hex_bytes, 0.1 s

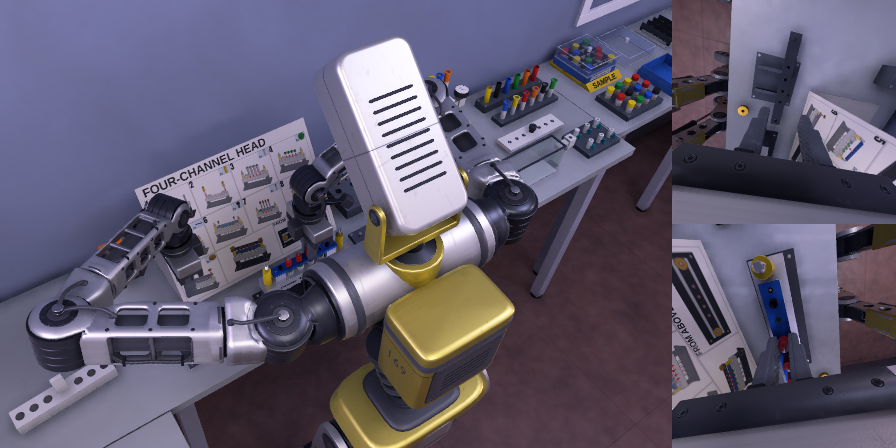R -25 1088 849, 0 100 0, 56 0 -83, 12. L -268 1029 715, 0 100 0, -56 0 83, 36. Base. Camera 1216, 2 76 65, 100 -3 0

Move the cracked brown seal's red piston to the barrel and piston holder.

801801764800800800FF3800800800800800800AC0800800800
